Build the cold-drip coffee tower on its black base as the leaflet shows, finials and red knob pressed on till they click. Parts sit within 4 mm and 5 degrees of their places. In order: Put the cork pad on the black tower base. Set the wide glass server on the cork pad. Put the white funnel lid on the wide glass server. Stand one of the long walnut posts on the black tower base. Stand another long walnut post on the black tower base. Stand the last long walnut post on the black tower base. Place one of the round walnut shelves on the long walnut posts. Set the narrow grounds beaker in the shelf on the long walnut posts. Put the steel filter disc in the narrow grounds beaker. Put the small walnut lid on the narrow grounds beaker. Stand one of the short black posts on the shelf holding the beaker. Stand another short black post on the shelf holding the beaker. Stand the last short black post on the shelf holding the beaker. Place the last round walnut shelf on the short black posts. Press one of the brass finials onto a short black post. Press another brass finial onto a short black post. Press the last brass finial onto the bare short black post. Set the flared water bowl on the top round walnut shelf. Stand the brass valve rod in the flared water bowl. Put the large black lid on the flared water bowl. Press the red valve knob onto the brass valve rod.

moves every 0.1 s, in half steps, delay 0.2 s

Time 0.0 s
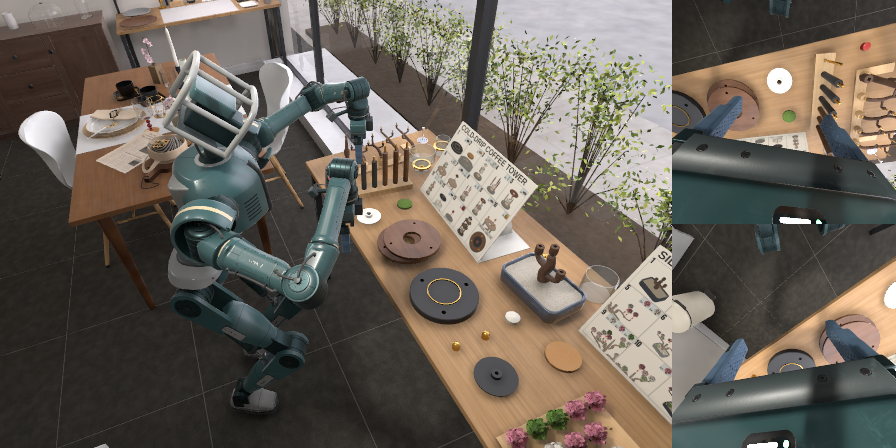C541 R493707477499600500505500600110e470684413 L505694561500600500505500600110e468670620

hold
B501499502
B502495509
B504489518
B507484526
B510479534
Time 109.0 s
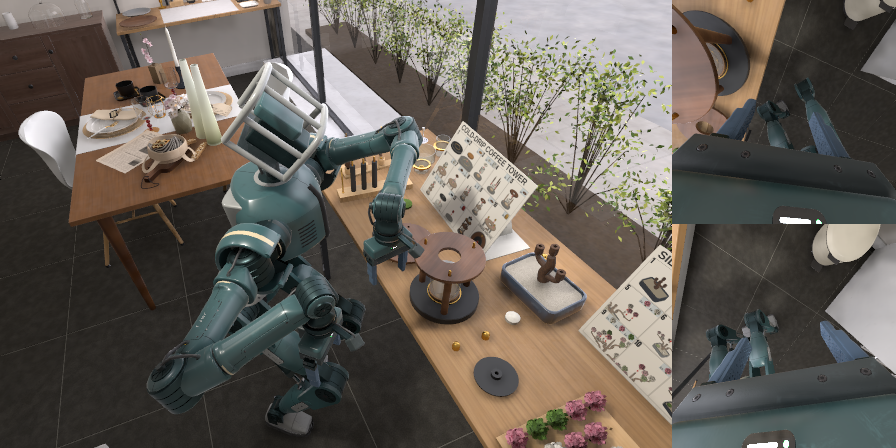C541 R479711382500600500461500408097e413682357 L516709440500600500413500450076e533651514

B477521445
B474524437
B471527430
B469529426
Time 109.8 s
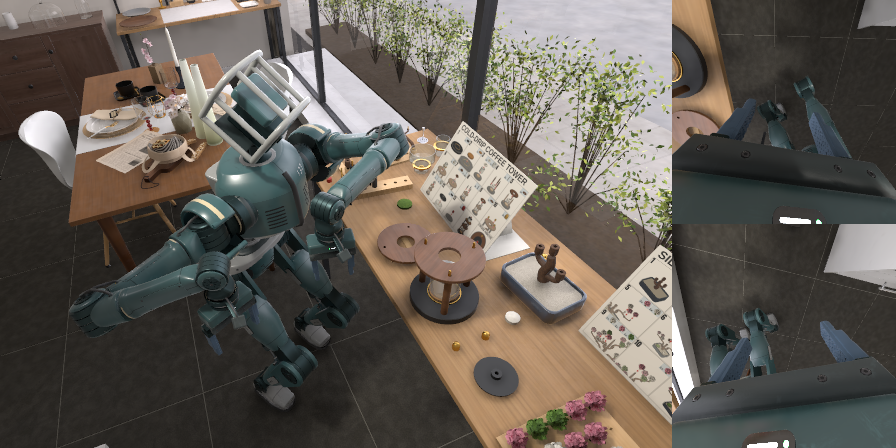C541 R424711403500600500430500428097e358682399 L480708443500600500401500485076e524651506

B474524436
B477520445
B481517455
B486513466
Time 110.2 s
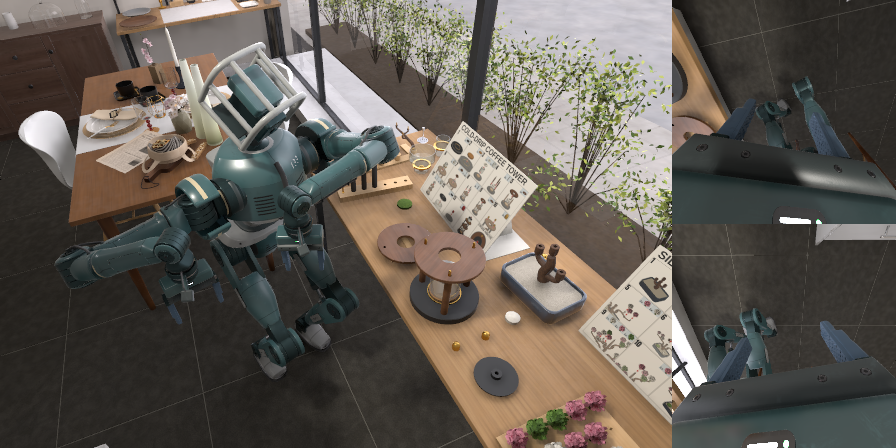C541 R399711422500600500417500444097e332682434 L462708451500600500400500505076e517651503

B491508478
B496503491
hold
hold
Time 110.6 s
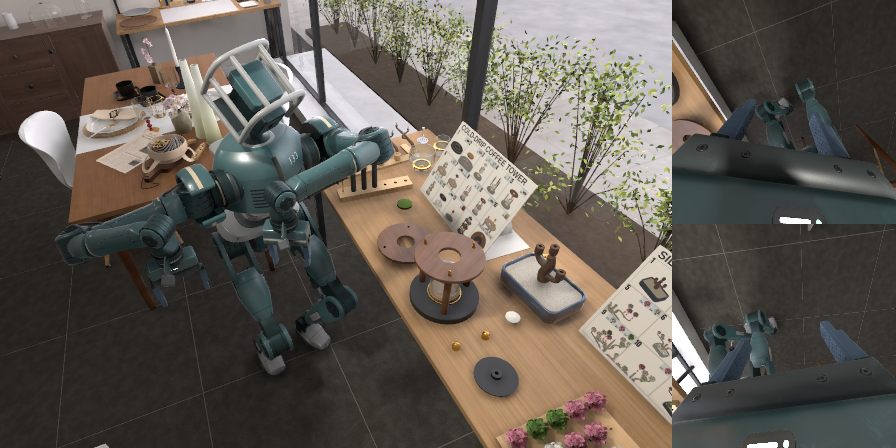C541 R389711433500600500412500452097e322682453 L454708455500600500401500514076e514651502

hold
hold
hold
Le505522493
Le512548484
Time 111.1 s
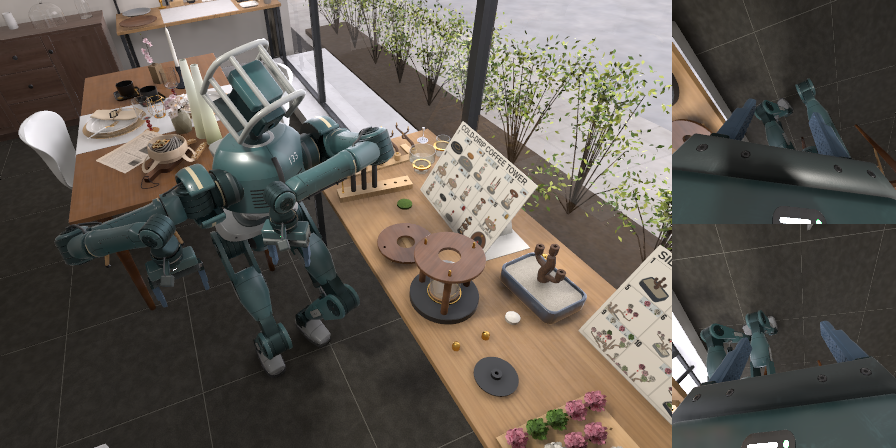C541 R389711432500600500412500452097e322682454 L454708455500600500401500514076e514651502

Le510560481
L502502499e509562483
Le501564481
L505500504499498498496e504542491
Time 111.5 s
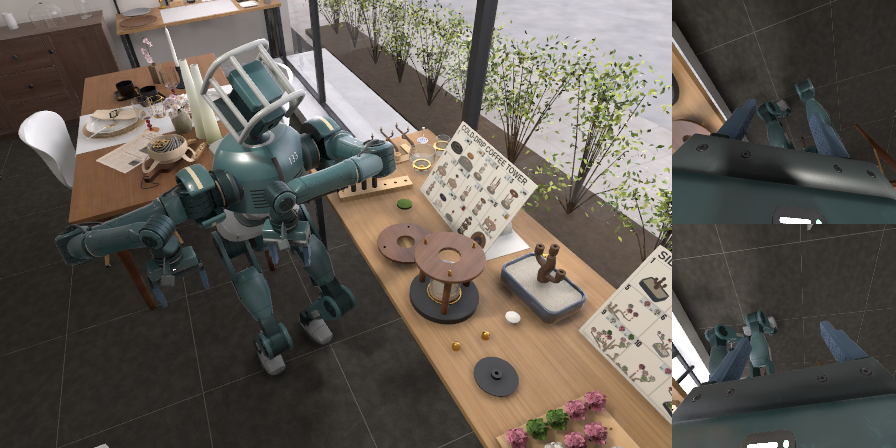C541 R389711432500600500412500452097e322682454 L454708455500600500401500514076e516660500

L513498515499492498500e519506510
L530494532497486499500e539480528
L549492553496478500500
L562492568496472500500
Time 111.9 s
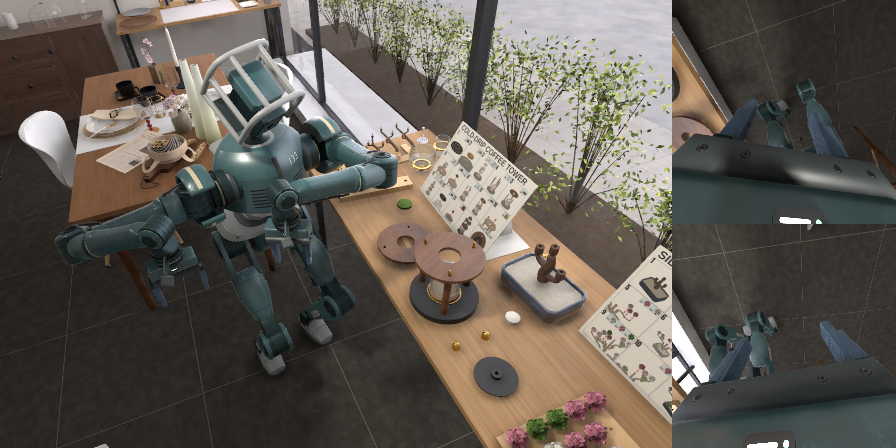C541 R389711432500600500412500452097e322682454 L456708457500600499401500510072e518668498

L569490576496468500500
L571488579496468500500
L572488578496468500500
L573490580495466499500
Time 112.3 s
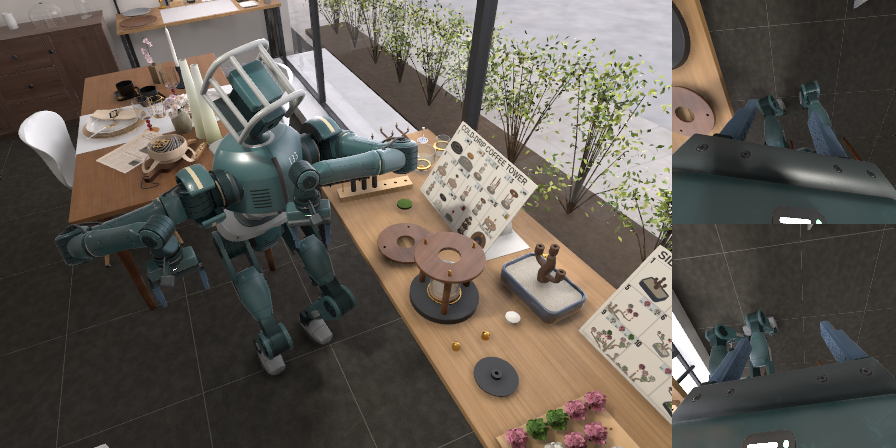C541 R389711432500600500412500452097e322682454 L470706472501600495401500489072e532665510

L573490580496466498500
L573490580496466498500
L572488578496466498500
L573488580496466498500
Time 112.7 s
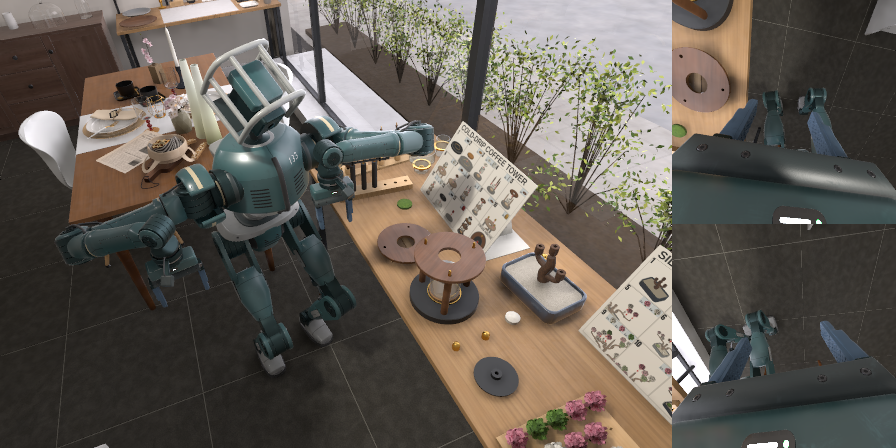C541 R389711432500600500412500452097e322682454 L486704489503600491406500465072e546665530

L573490580497468495500
L574490582497468495500
L574488582497466495500
L574488582498466497500
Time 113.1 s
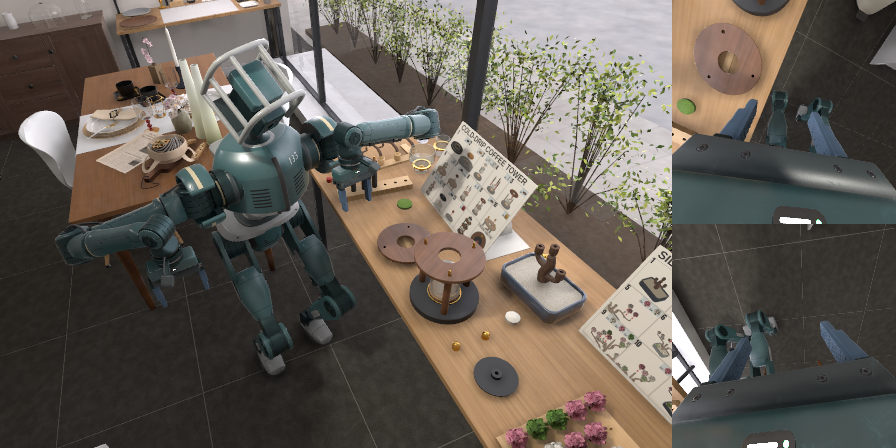C541 R389711432500600500412500452097e322682454 L502701507508599489418500443072e555667555

L573488580498466497500
L574488582497466495500
L574488582497466495500
L562490568499472494500
